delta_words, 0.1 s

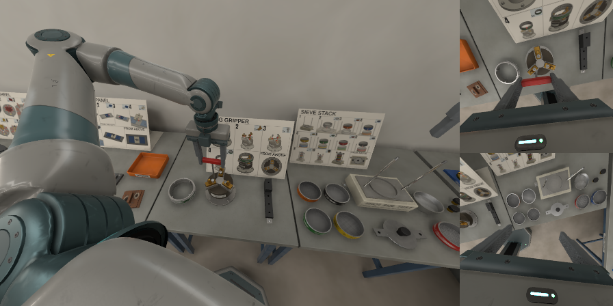R 517 208 233, 0 100 0, 87 0 -49, 128. L -67 439 373, 0 100 0, 98 0 -19, 74. Base. Camera 682, 0 72 69, 100 0 0

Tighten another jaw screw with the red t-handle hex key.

R right 0 L left 6 down 4 away 1 ccw 28 close 10 B500500500
